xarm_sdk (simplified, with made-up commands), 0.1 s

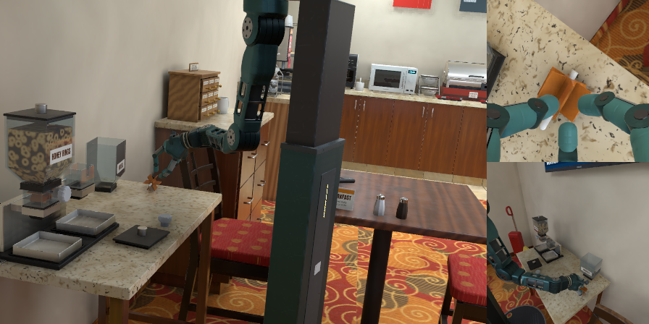R 527 -130 73, 51 8 -86, -79 -37 -50, 21, tips 0 -18 152, 17 10 152, -16 10 153. Base. Camera -677 1449 585, 46 -86 -22, -87 -49 8
arm.set_servo_cartesian([527.5, -130.0, 72.9, -149.8, -7.0, -69.0])
arm.set_gripper_position(123)
arm.move_thumb(0.0, -18.5, 152.5)
arm.move_index(16.8, 9.7, 152.4)
arm.move_middle(-16.5, 9.5, 152.6)
base.move(0.0, 0.0, 0.0)

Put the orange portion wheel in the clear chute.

arm.set_servo_cartesian([536.1, -127.1, 58.6, -149.8, -7.0, -69.0])
arm.set_gripper_position(72)
arm.move_thumb(0.0, -13.4, 152.4)
arm.move_index(13.6, 8.2, 152.3)
arm.move_middle(-12.0, 6.5, 152.6)
